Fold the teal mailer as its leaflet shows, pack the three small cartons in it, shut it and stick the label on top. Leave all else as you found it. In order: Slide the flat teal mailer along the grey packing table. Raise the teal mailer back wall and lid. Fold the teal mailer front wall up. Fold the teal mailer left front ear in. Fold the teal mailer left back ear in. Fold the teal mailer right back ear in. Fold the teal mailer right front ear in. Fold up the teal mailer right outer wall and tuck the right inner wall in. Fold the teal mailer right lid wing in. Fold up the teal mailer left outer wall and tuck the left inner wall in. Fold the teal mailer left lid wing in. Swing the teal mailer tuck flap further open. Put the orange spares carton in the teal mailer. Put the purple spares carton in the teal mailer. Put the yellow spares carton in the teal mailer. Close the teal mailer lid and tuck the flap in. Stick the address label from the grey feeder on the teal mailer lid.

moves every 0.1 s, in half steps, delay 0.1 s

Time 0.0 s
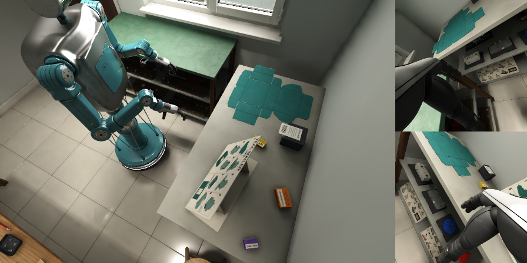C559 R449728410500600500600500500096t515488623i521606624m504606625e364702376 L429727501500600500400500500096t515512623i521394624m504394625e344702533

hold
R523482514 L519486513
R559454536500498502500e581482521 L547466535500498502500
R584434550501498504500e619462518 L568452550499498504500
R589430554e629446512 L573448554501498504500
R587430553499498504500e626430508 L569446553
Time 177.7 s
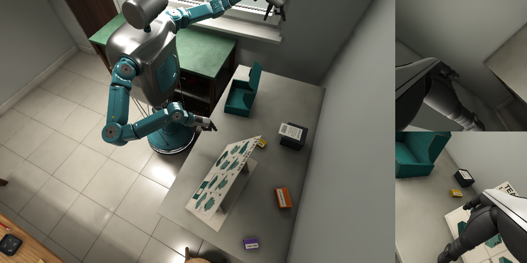C559 R493715380509600500600491500072t515488623i515606624m506544574e397680356 L604677558515598492412517544072t515512623i515394624m506456574e514666576

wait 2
Lm500500501
Li502500500m499499513
Li504500500m498489534
Li505500501m498458547
Lm499445535
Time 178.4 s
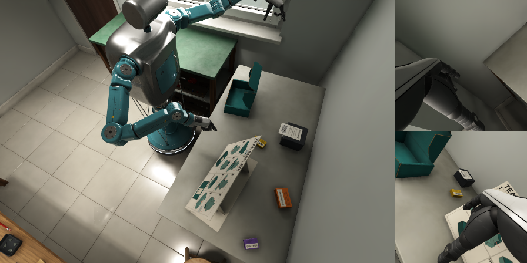C559 R493715380509600500600491500072t515488623i515606624m506544574e397680356 L604677558515599492412517544074t515512623i518395624m505452599e514666576

Li502500500m500454516
Li501500500m500476501
Lm500487500
Lm500493500
hold
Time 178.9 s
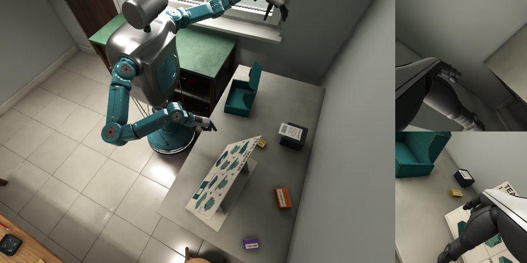C559 R493715380509600500600491500072t515488623i515606624m506544574e397680356 L604677558515598492412517544096t515512623i521394624m504396625e514666576

Ri501500500m500500503
Ri503500500m499503520
Ri504500500m498523542
Ri505502500m498547545
Rm499558529
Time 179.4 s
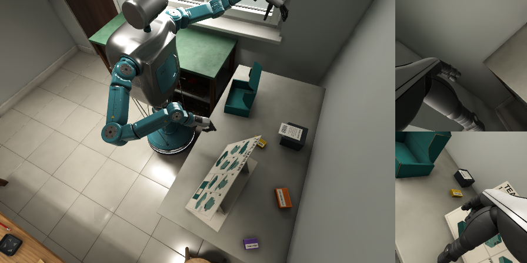C559 R493715380509600500600491500075t515488623i519602625m505554607e397680356 L604677558515598492412517544096t515512623i521394624m504394625e514666576

Rm500536510
Rm500520500
Rm500508500
Rm500506500
B501500496
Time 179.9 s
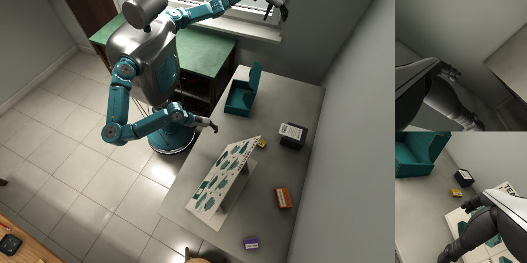C559 R493715380509600500600491500096t515488623i521605625m504605626e397680356 L604677558515599492412517544096t515512623i521394624m504394625e514666576

B504499488
B508498478
B511497469
L500500498 B514497461
B517496453
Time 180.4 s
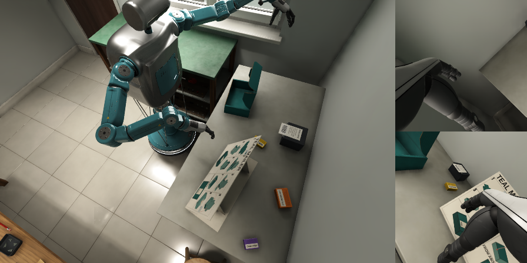C559 R487715371509600500599491492096t515488623i521605625m504606626e391680355 L612677540514599490416517551096t515512623i521394624m504394625e521666567

B519495446
B521495440
B523494434
B524493429
R500502498 B525493425
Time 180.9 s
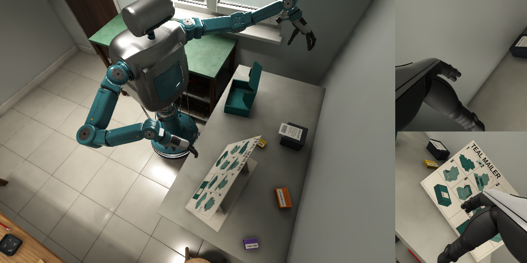C559 R466715348508600497595491470096t515488623i521605625m504607626e370680354 L626677484512599487430517569096t515512623i521394624m504394625e543666533

B527493423
R500500500 B527492422
B527492421
B527493421
B527493423
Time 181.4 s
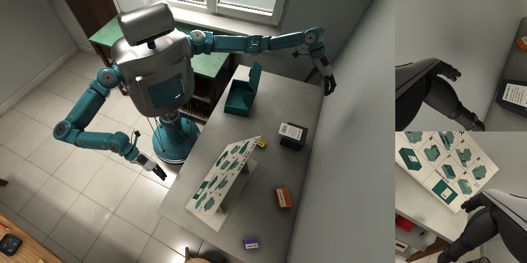C559 R431715325507600495581491443096t515488623i521605625m504607626e342680360 L625677407507599485454517587096t515512623i521394624m504394625e560666479

B526493426
B524493430
B522494435
B520495441
B518495447
